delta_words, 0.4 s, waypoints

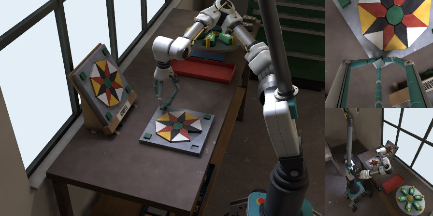R -1 1129 1488, 0 100 0, -98 0 -20, 28, tips 0 -19 199, 17 10 199, -19 11 199. Base. Camera 1974, -1 61 79, 100 1 0

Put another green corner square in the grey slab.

R down 2 near 1 tipaway 0 close 15t500507498i494495498m508494497 B500500500
